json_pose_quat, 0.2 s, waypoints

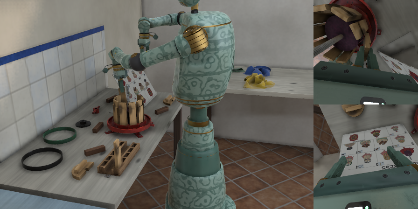R 339 -400 328, 0 0 -100, 20 98 0, 110. L 448 -56 203, -11 12 -99, 38 -91 -15, 10. Base. Camera 115 1821 821, 6 -93 -35, -100 -6 -2
{"right": {"position": [0.339, -0.400, 0.328], "rotation": [0.000, -0.101, -0.995, 0.002], "gripper": 0.110}, "left": {"position": [0.448, -0.056, 0.203], "rotation": [0.069, -0.976, -0.199, 0.044], "gripper": 0.010}, "base": [0.000, 0.000, 0.000]}

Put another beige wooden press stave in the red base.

{"left": {"position": [0.442, -0.054, 0.199], "rotation": [0.069, -0.977, -0.200, 0.040], "gripper": 0.000}}
